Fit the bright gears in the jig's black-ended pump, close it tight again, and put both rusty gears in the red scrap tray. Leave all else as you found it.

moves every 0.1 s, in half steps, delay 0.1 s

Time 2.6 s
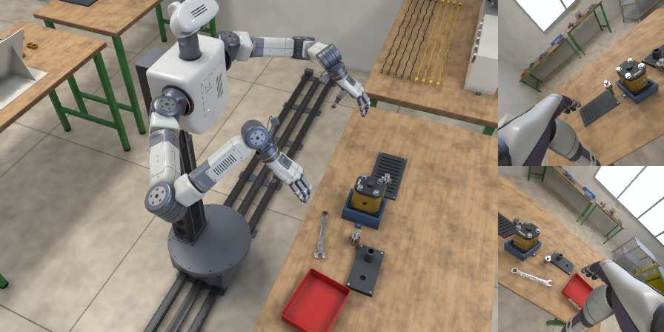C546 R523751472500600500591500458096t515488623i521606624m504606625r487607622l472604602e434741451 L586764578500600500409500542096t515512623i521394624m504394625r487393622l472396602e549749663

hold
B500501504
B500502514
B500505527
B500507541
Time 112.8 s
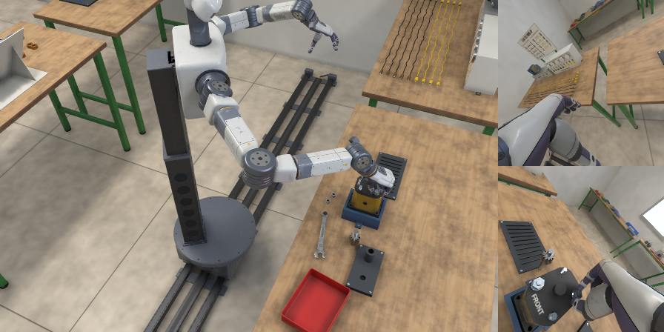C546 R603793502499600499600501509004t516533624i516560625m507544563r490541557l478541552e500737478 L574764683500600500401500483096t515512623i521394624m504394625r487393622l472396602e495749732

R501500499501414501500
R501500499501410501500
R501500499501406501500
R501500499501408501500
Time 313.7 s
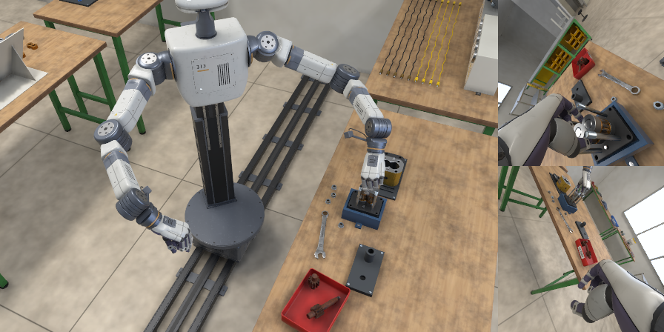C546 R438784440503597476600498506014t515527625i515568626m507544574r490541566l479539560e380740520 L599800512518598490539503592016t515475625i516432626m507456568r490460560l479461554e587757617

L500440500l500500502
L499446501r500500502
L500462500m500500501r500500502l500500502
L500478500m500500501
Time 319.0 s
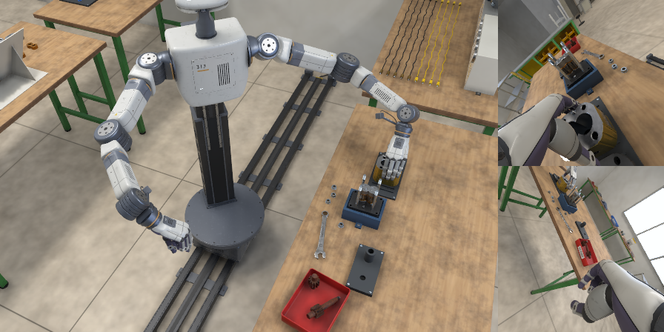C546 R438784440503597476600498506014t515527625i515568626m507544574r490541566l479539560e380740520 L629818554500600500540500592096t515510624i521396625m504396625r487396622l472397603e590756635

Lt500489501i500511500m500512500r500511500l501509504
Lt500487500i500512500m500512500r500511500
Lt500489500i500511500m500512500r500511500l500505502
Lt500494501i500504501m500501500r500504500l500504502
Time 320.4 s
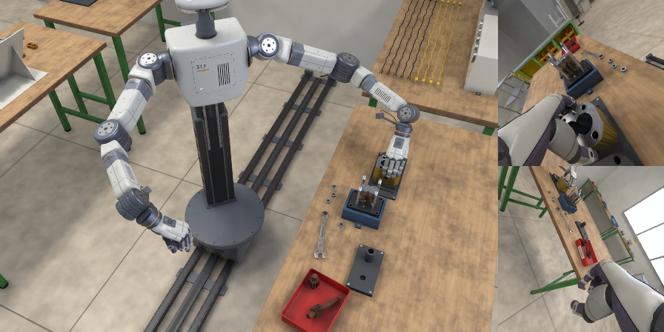C546 R438784440503597476600498506014t515527625i515568626m507544574r490541566l479539560e380740520 L629818554500600500540500592076t515498625i521408626m503407625r487407621l472410608e590755634

L499468499
L495440491
L488412484499500499500l501504501e511462509
L478390474e510460505
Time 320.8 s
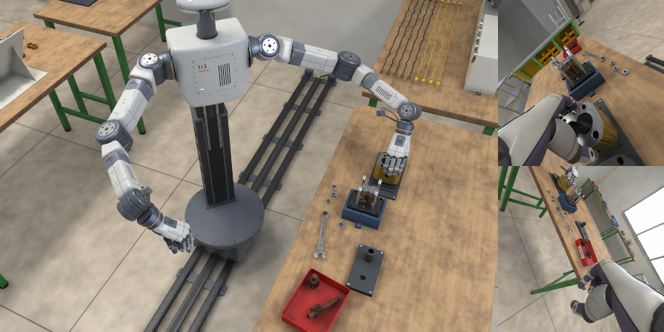C546 R439784439503597476600498506014t515527625i515568626m507544574r490541566l479539560e380741520 L629812553499600501540500592076t516498625i520407626m503407625r487407622l472409609e590754636

L473386468t500449489l501503501e507466499
L470388462e506474489
L471398459e504480480
L467404452e501486469
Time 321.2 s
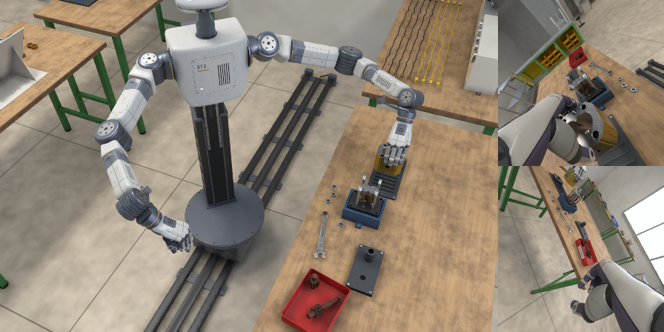C546 R439784439503597476600498506014t515527625i515568626m507544574r490541566l479539560e380740520 L624792547500600501540500592076t517498625i520407626m503407625r487407622l472410609e592747635

L456412443t499449489m501516498l502502501e499490460
L446426433e498492448
L441440424t498448490
L438456418
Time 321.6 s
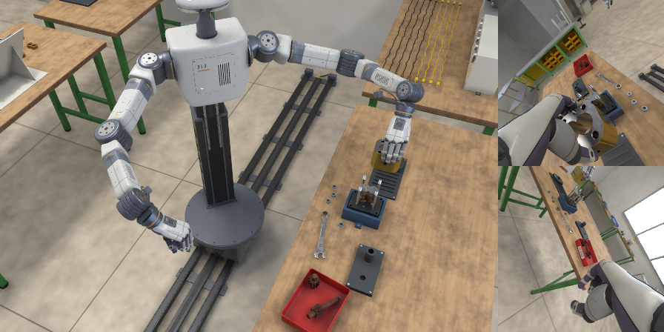C546 R439784440503597476600498506014t515527625i515568626m507544574r490541566l479539560e380740520 L615777535500600501540500592076t517498625i520408626m504407625r487407622l472409609e592745627

L437466417
L438472418
L442476425
L454492444
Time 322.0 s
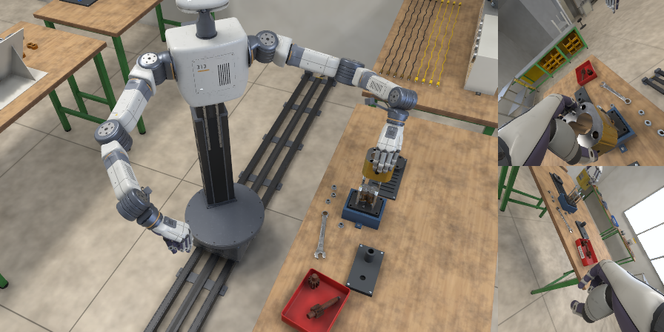C546 R439784439503597476600498506014t515527625i515568626m507544574r490541566l479539560e380740520 L604772518500600501540499592076t516498625i520408626m504407625r487407622l472409609e589746614

L470506465
L486512485t498448489
L494508497
L498500504
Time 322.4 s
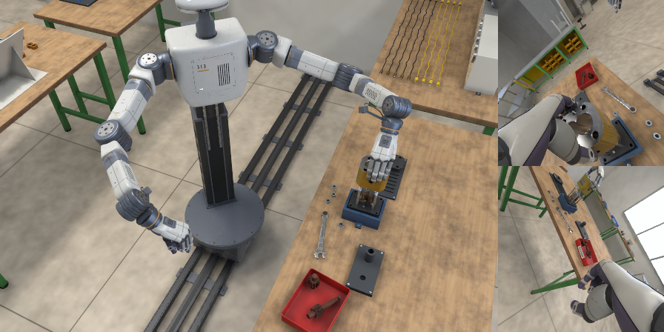C546 R439784439503597476600498506014t515527625i515568626m507544574r490541566l479539560e380740520 L599775511500600501540499592076t516498625i520408626m504407625r488407622l472409609e587747606

L498494504
hold
hold
hold
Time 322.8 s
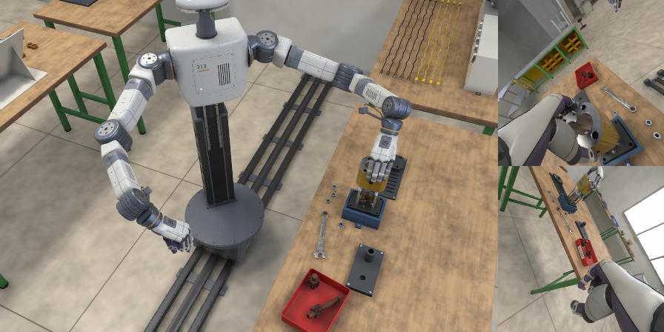C546 R439784439503597476600498506014t515527625i515568626m507544574r490541566l479539560e380740520 L599775512500600500540500592076t515498625i520408626m504407625r488407622l472409609e587748607

hold
Lt498448489i500530497l502502501
hold
hold
hold
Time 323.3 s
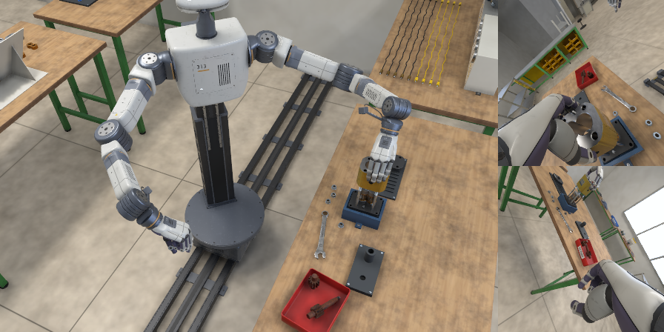C546 R439784439503597476600498506014t515527625i515568626m507544574r490541566l479539560e380740520 L599775512500600500540500592076t513498625i521408625m504407625r488407621l473408608e587748607

hold
L496488504
hold
Lt501448490i500529498l500504501
hold
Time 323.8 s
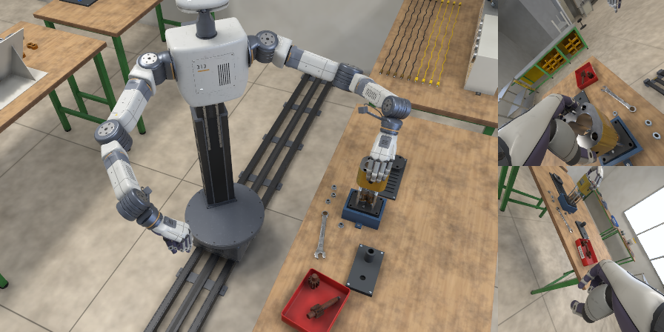C546 R439784439503597476600498506014t515527625i515568626m507544574r490541566l479539560e380740520 L599775512500600500540500592076t513498625i521408626m504407625r488407621l473408608e587748607

hold
L497494500
L496498501500498500500
L496502501
L496504501
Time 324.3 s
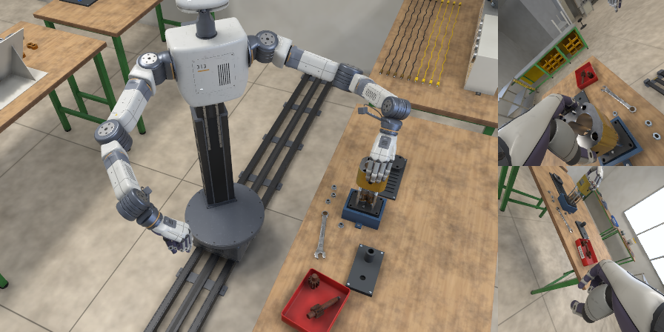C546 R439784439503597476600498506014t515527625i515568626m507544574r490541566l479539560e380740520 L598776512499600501540500592076t513498625i521408626m504407625r488407621l473409608e587748607

L496502501
L496504501499500499500t502448490l501502501
L497502503
Lt503448490l501504501
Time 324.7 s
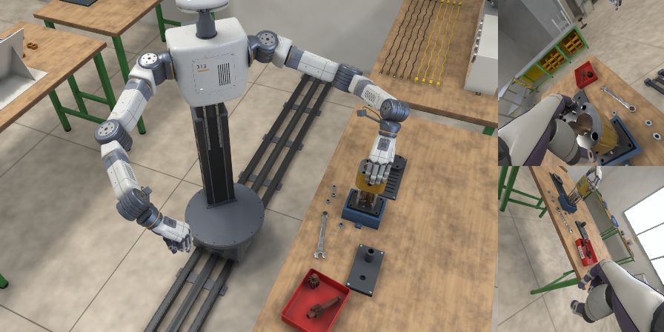C546 R439784439503597476600498506014t515527625i515568626m507544574r490541566l479539560e380740520 L598778512500600500539500592076t513498625i522408626m504407625r488407621l473408608e587749608

Ll500502501
L499492501r500508501l500503501
hold
hold
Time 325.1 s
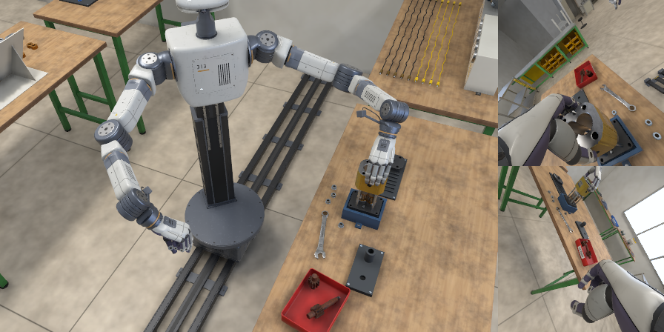C546 R439784439503597476600498506014t515527625i515568626m507544574r490541566l479539560e380740520 L598779512500600500539500592076t514498625i522408626m504407625r488407622l472408608e587749608

L497504503
L497516503
L497524503
L499518501
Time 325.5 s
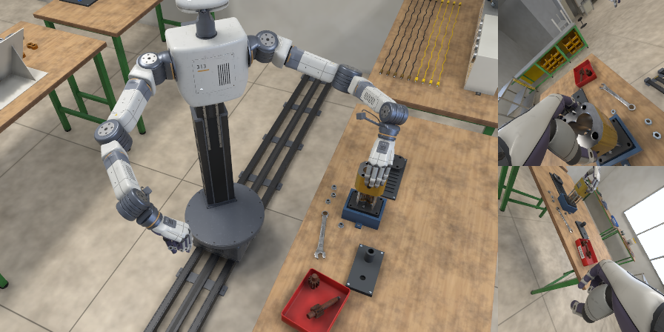C546 R439784439503597476600498506014t515527625i515568626m507544574r490541566l479539560e380740520 L598782512500600500539500592076t514498625i522408626m504407625r488407622l472408608e587750608

L497516503
L497514503
L496520501
L497530503
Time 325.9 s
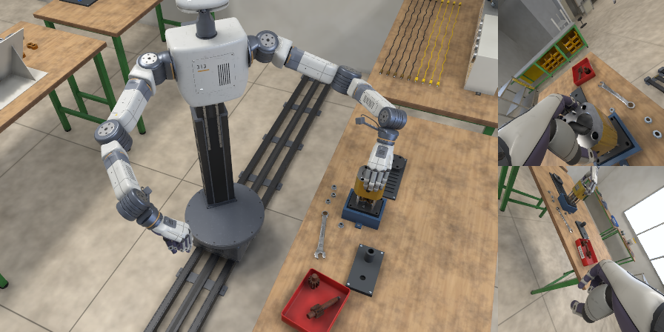C546 R439784439503597476600498506014t515527625i515568626m507544574r490541566l479539560e380740520 L598787512500600500540500592076t514498625i522408626m504407625r488407622l472408608e586752609

L499540501
L499540501
L496538501e497510503
L497532503e498508504
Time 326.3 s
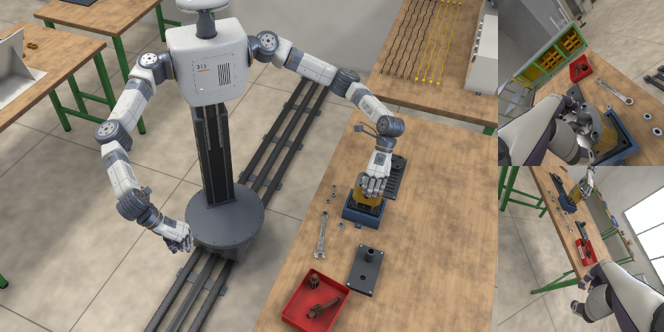C546 R439784439503597476600498506014t515527625i515568626m507544574r490541566l479539560e380740520 L598796512500600500540500592076t514498625i522408626m504407625r488407622l472408608e585756609

L497524503e499506501
L496516501e497508500
L497510500e499504499
L496508501t503448490i499529498r500507500l501503501e499504499
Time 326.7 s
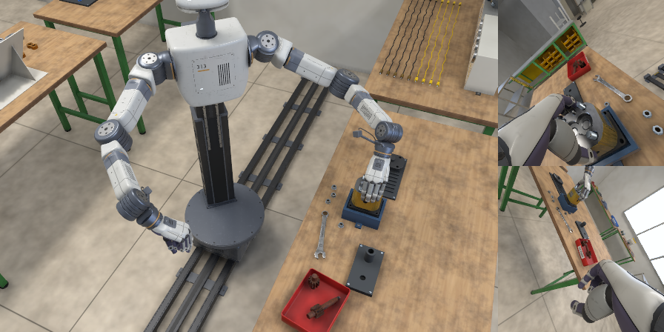C546 R439784439503597476600498506014t515527625i515568626m507544574r490541566l479539560e380740520 L598802512500600500540500592076t514498625i522408626m504407625r488407622l472408608e585757610

L497510503e499504499
L497508503e499504501
Ll501502501e500502497
hold
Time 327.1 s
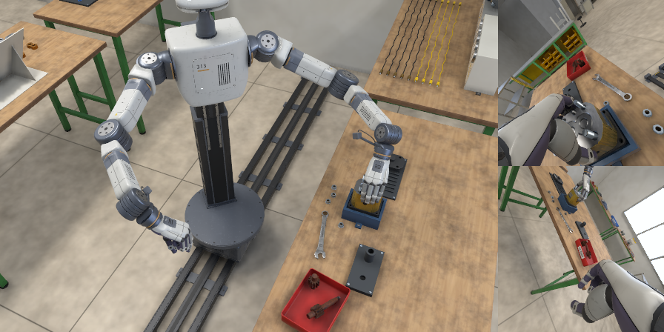C546 R439784440503597476600498506014t515527625i515568626m507544574r490541566l479539560e380740520 L598804512500600499540501592076t514498625i521408626m504407625r488407622l472408608e585758610

L497504500
hold
hold
L500494500500500500500
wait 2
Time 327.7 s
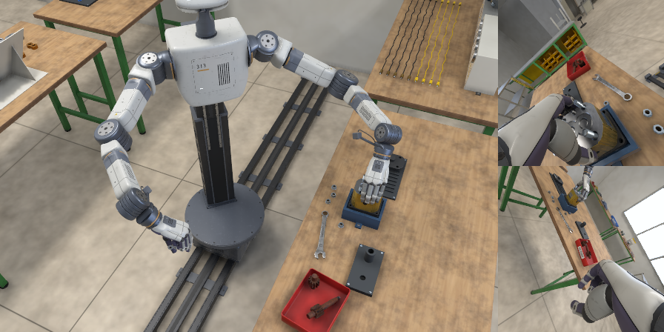C546 R438784440503597476600498506014t515527625i515568626m507544574r490541566l479539560e380740520 L598804512500600499540501592076t515498625i521408626m504407625r488407622l473409608e584759610

L497494500
L499492501500500500500
hold
hold
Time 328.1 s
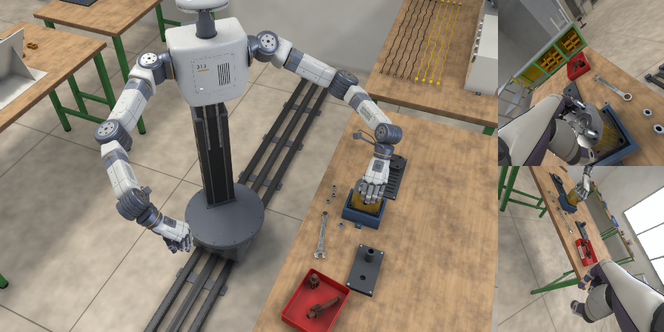C546 R439784439503597476600498506014t515527625i515568626m507544574r490541566l479539560e380740520 L599804512500600499540501592076t516498625i521408626m504408625r488407622l473409609e584759610

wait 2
L499498501t500473499i500515500m500508499r500504500l501501500
Lt500501500i500501500m500501500r500501500l500499500
Lt500502500i500498500m500498500r500498500l500498499
Lt500503500i500496500m500496500r500495500l500496499
Lt500508499i500490500m500489500r500490500l500489495
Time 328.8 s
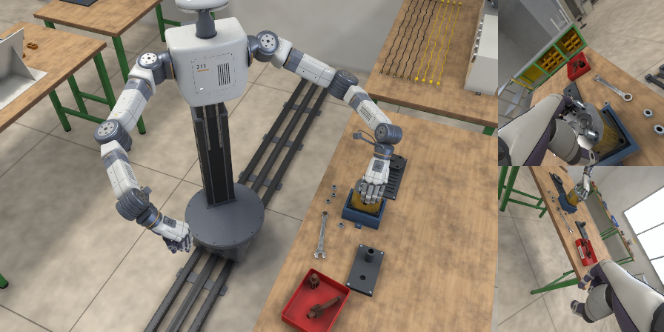C546 R438784439503597476600498506014t515527625i515568626m507544574r490541566l479539560e380740520 L598804511500600499540501592080t516502624i521407625m504407625r488407622l473409609e584759610

Lt500509499r500491500
Lt500506499l499492496
Lm500499500
L499492499503498500500i500499500l500499499
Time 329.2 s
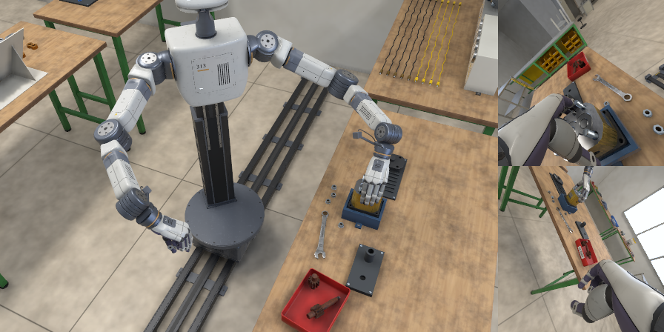C546 R438784440503597476600498506014t515527625i515568626m507544574r490541566l479539560e380740520 L598804512500600499540501592096t515511623i521398625m504396625r487396622l472398604e585759610

L497472500i500498499
L497438500
L499406501l500501501
L510402520l500502501
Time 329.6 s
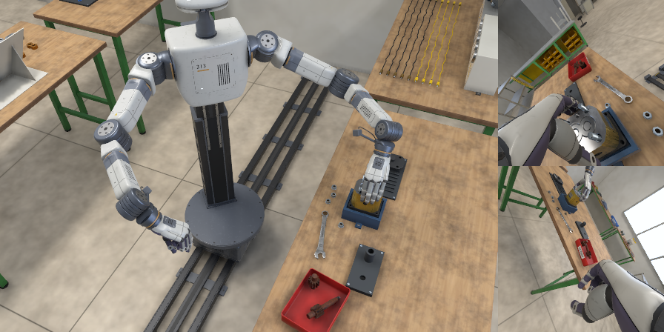C546 R438784440503597476600498506014t515527625i515568626m507544574r490541566l479539560e380740520 L598799512500600500539500592096t516510623i521397625m504396625r487396622l472397603e585757610

L532426552l500500501
L552458583
L564484599501502501500
L568496603
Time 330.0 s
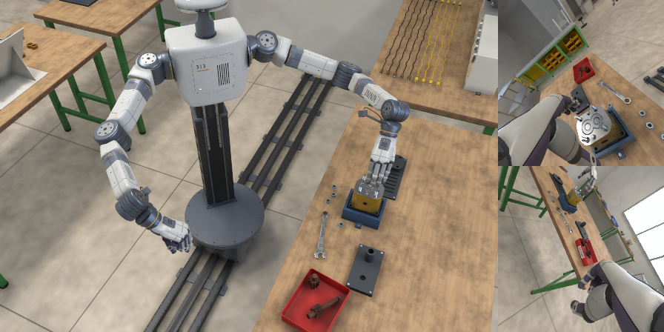C546 R438784439504597476600498506014t515527625i515568626m507544574r490541566l479539560e380740520 L603783520500600500539500592096t516510623i521396624m504396625r487396622l472398603e589751617

L566500605
L564504602e511468583
L565512603
L562526597500502500500
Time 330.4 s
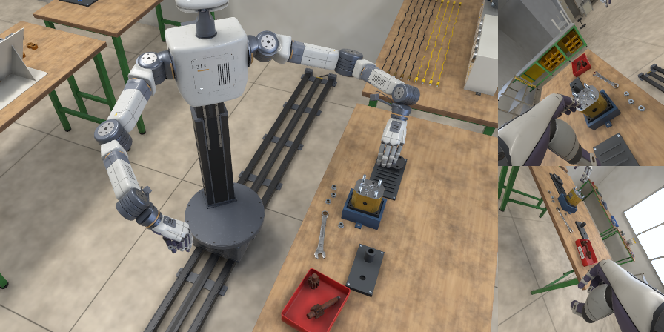C546 R438784440504597476600498506014t515527625i515568626m507544574r490541566l479539560e380740520 L616783541500600500540500592096t516510623i521396624m504396625r487396622l472399604e592746633

L560548595
L555568583
L548586573501500499500
L541596563
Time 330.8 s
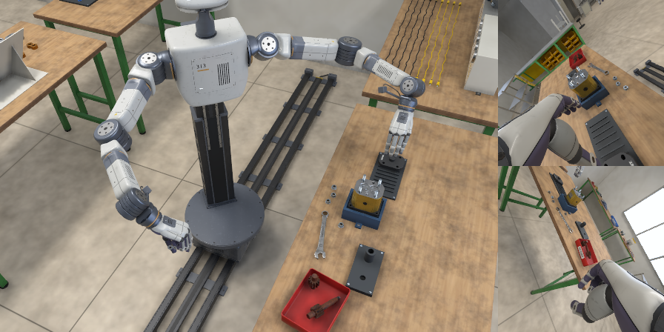C546 R438784440504597476600498506014t515527625i515568626m507544574r490541566l479539560e380740520 L628791559500600500541501591096t516510623i521396624m504396625r487396622l472399604e592742644

L536602560
L530592551
L525572539500502500500
L517550525
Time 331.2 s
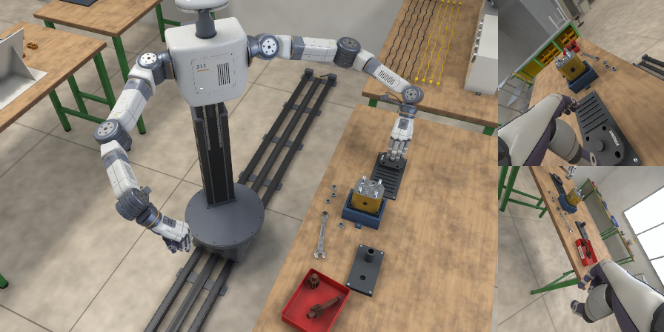C546 R438784440504597476600498506014t515527625i515568626m507544574r490541566l479539560e380740520 L636810571500600500541500591096t516510623i521396624m504396625r487396622l472399604e591746646

L511530515
L504516507
hold
hold
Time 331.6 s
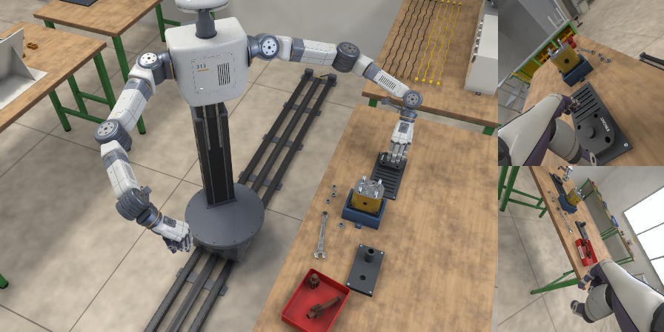C546 R438784440503597476600498506014t515527625i515568626m507544574r490541566l479539560e380740520 L638818575500600500542500591096t516510623i521396624m504396625r487396622l472399604e591750644

hold
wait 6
L501502499
hold
L501502499
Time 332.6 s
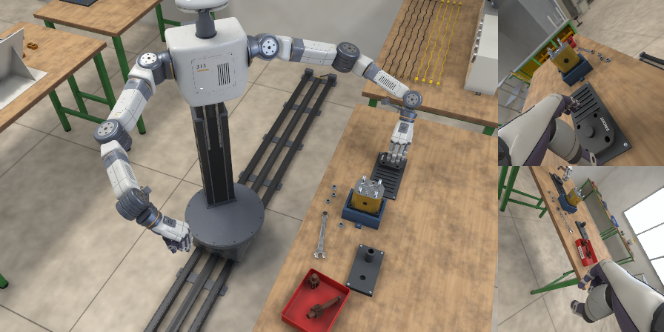C546 R438784440503597476600498506014t515527625i515568626m507544574r490541566l479539560e380740520 L638818575500600500542500591096t516510623i521396624m504396625r487396622l472399604e591750644

hold
hold
hold
L500514497500498500500
L499530496
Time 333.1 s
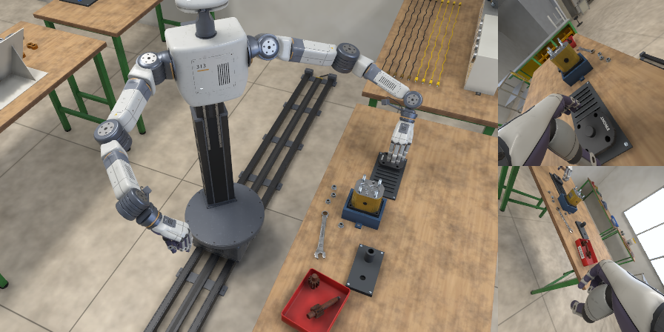C546 R438784440503597476600498506014t515527625i515568626m507544574r490541566l479539560e380740520 L639818575500600500542500591096t516510623i521396624m504396625r487396622l472399604e591750644

L499544496500498500500
L501548499
L500546500
L500534500
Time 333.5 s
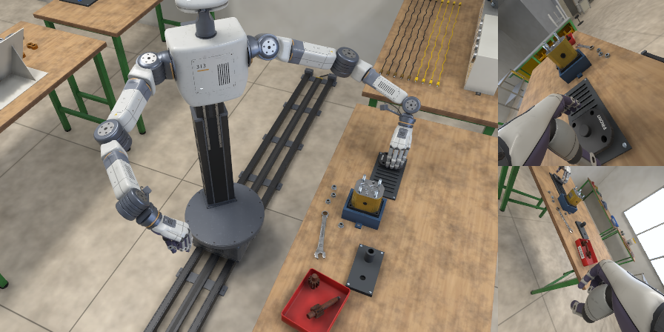C546 R438784440503597476600498506014t515527625i515568626m507544574r490541566l479539560e380740520 L638824574500600500540500591096t516510623i521396624m504396625r487396622l472399604e590755641

L500518500
hold
hold
Lt499491501i500507501m500506500r500505500l500505503
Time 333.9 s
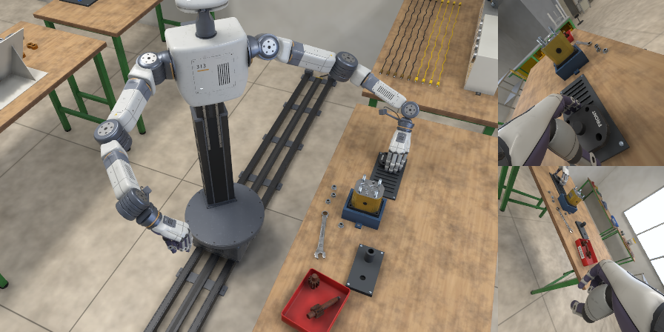C546 R438784440503597476600498506014t515527625i515568626m507544574r490541566l479539560e380740520 L639830574500600500540500591096t516510623i521396624m504396625r487396622l472399604e589757639

Lt499484501i500515501m500512500r500511500l500510505
Lt500486501i500514501m500512500r500511500l500511504
Lt500493500i500511500m500512500r500511500l500504502
Lt500490501i499504501m500501500r500501500
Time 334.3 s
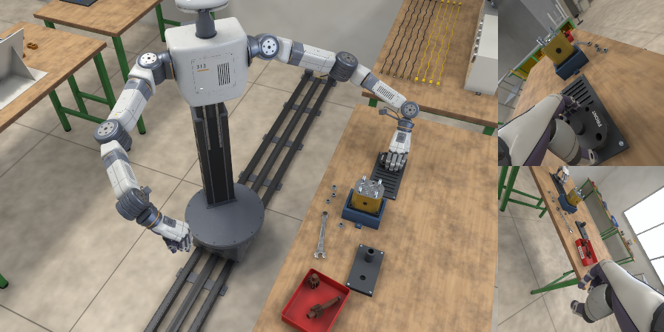C546 R438784440503597476600498506014t515527625i515568626m507544574r490541566l479539560e380740520 L639830574500600500540500591079t515500624i521407625m504406625r488406622l473410609e589757639

Lt501468499i499513501m500504500r500502500
Lt503448491i499523499m500509499r500504500l500499500
Lt503446489i499528499m500513499r500506500
Lt504447488i499530498m501515499r501507500l500501500
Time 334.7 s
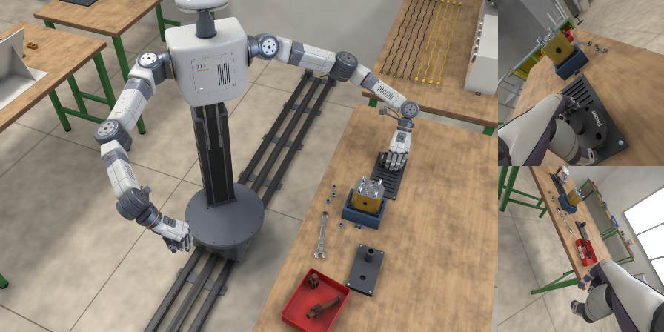C546 R438784440503597476600498506014t515527625i515568626m507544574r490541566l479539560e380740520 L639830575500600500540500591076t515498625i521407626m504406626r487406622l472409608e589757639

Lr501508500
Li500530498
Lt503448488
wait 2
L499486499
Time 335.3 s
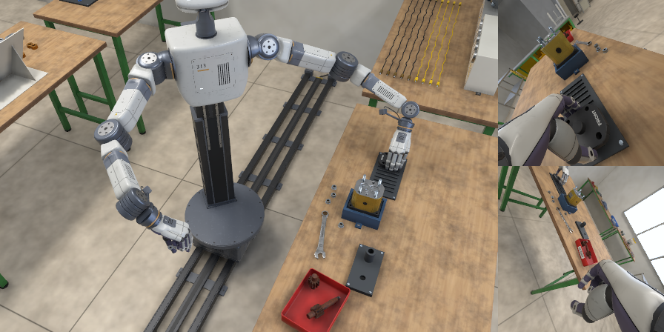C546 R438784440503597476600498506014t515527625i515568626m507544574r490541566l479539560e380740520 L639830575500600500540500591076t516497625i521407626m504406626r488406622l473413610e589757639

L499466499e508472517
L499434499
L500406500
L497380500
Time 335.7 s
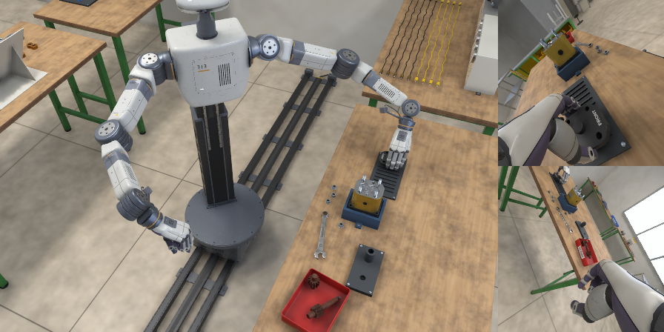C546 R439784439503597476600498506014t515527625i515568626m507544574r490541566l479539560e380741520 L639826574500600501540500591076t516497625i521407626m504406626r488406622l473413610e590753641

L494374497
L488380484
L476396465
L461418440
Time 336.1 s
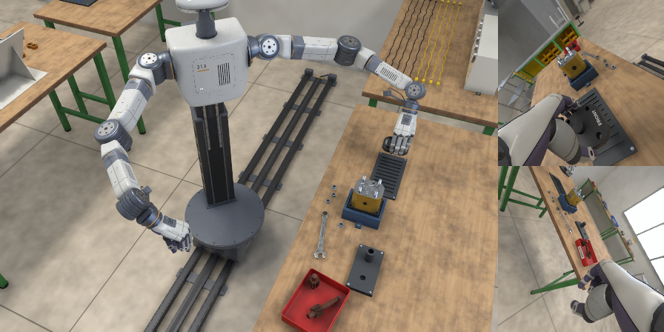C546 R439783440503597476600498506014t515527625i515568626m507544574r490541566l479539560e380740520 L638804573500600500540500591076t516497625i521407626m504406626r488406622l473413610e592742647

L449436421
L440456408
L439468407t501448488
L439476407
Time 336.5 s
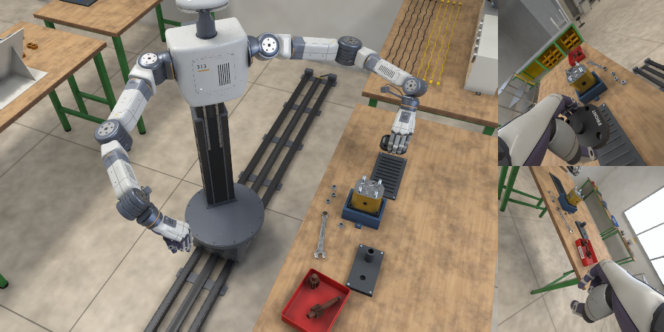C546 R439784439503597476600498506014t515527625i515568626m507544574r490541566l479539560e380740520 L629791559500600500540500592075t516497625i521407626m504406626r488406622l473413610e592743643

L439476407
L439476407e495516439
L437476405
L437476405
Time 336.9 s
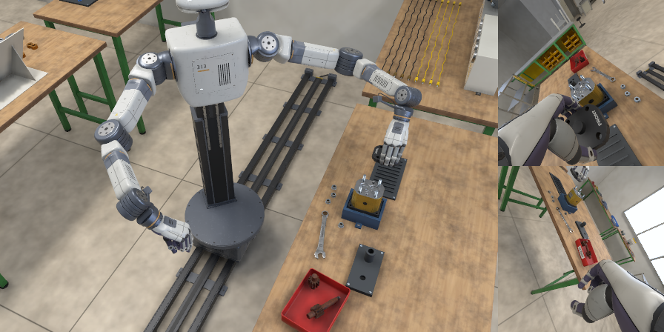C546 R439784439503597476600498506014t515527625i515568626m507544574r490541566l479539560e380740520 L617788540500600501540500591076t515497625i521407626m504406626r488406621l473413610e592748632

L436476407
L439476410
L444478416
L455492433
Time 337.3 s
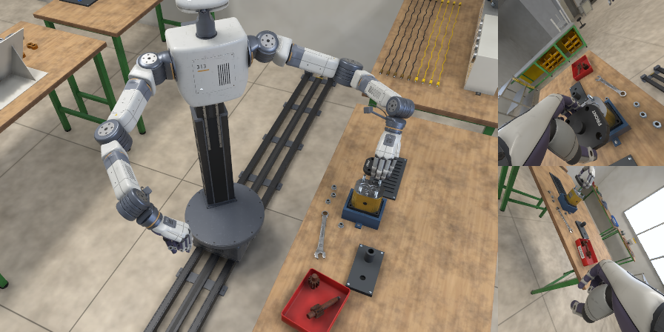C546 R439784439503597476600498506014t515527625i515568626m507544574r490541566l479539560e380740520 L606785522500600501540500592076t515497625i521407626m504406626r488406621l473413610e589751617

L469506458
L485514481
L495508494
L499502501
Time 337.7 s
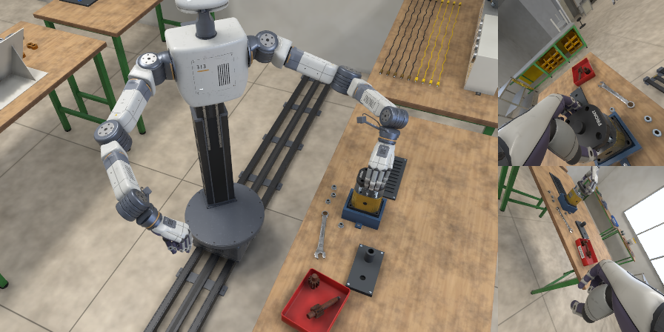C546 R438784439503597476600498506014t515527625i515568626m507544574r490541566l479539560e380740520 L599786511500600501540499591076t515497625i521407626m504406626r488406621l473412610e586752608

hold
L497492503
hold
hold
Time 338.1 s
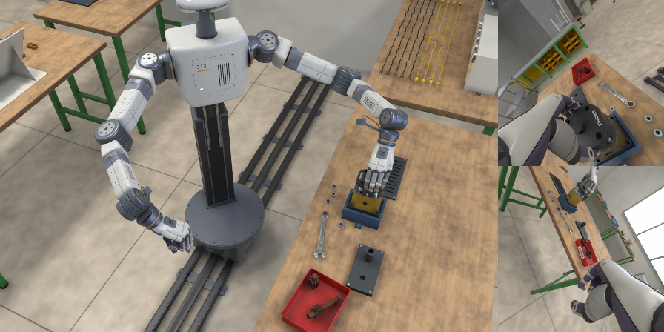C546 R439784439503597476600498506014t515527625i515568626m507544574r490541566l479539560e380740520 L599788511500600500540500591076t515497625i521407626m504406626r488406621l473412610e586753608

hold
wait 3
L497490503
hold
L497490503
